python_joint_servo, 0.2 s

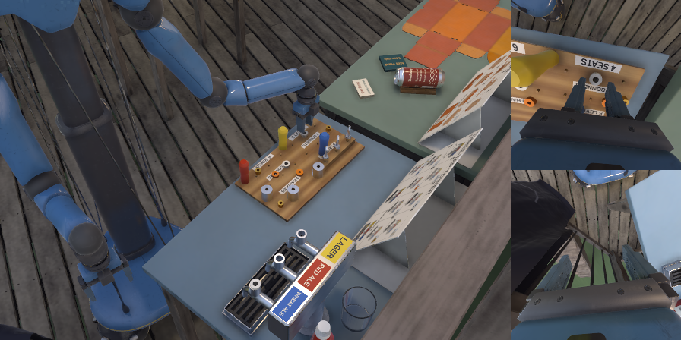R joints -7 9 104 0 -113 7, 478 -165 150, 0 0 -100, 0 100 0, 94. L joints 73 19 75 0 -94 -57, 221 668 69, 0 0 -100, -27 96 0, 38. Torso joints 833. Base. Camera 1244 -154 1341, -56 33 -76, 54 84 -4
right.servo_j([-0.127, 0.159, 1.812, 0.000, -1.970, 0.127])
right.gripper.move(0.094)
left.servo_j([1.270, 0.340, 1.302, -0.001, -1.647, -0.993])
left.gripper.move(0.038)
torso.move(0.833)
base.move(0.000, 0.000, 0.000)

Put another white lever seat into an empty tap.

right.servo_j([-0.127, 0.159, 1.811, 0.000, -1.970, 0.127])
left.servo_j([1.269, 0.344, 1.239, -0.001, -1.589, -0.992])
